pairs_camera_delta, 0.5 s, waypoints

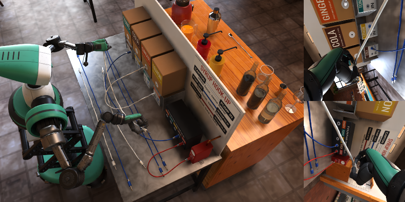R -33 156 1280, 66 75 11, 64 -63 44, 3, tips 18 35 106, 19 59 108, 7 46 62, -11 44 56, -22 42 51. L -315 -375 1642, 5 -42 90, -100 -5 3, 3, tips 18 -35 106, 18 -60 108, 7 -45 62, -10 -44 56, -22 -42 50. Base. Camera 2192, 0 -56 -83

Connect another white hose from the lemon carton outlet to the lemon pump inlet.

R: position x=-1 y=+1 z=-1 rotation rx=+0.1 ry=+0.0 rz=+0.0 grip=-3 thumb thumb_x=+1 thumb_y=+9 thumb_z=-4 index index_x=+1 index_y=-8 index_z=-4 middle middle_x=+0 middle_y=+0 middle_z=+0 ring ring_x=+0 ring_y=+0 ring_z=+0 little little_x=+0 little_y=+0 little_z=+0 | L: position x=-1 y=+1 z=-2 rotation rx=+0.1 ry=+0.1 rz=+0.0 grip=-3 thumb thumb_x=+0 thumb_y=-9 thumb_z=-5 index index_x=+1 index_y=+9 index_z=-4 middle middle_x=+0 middle_y=+1 middle_z=+1 ring ring_x=+0 ring_y=+0 ring_z=+0 little little_x=+1 little_y=+1 little_z=+0 | base forward=+21 left=+8 turn_left=+0.1
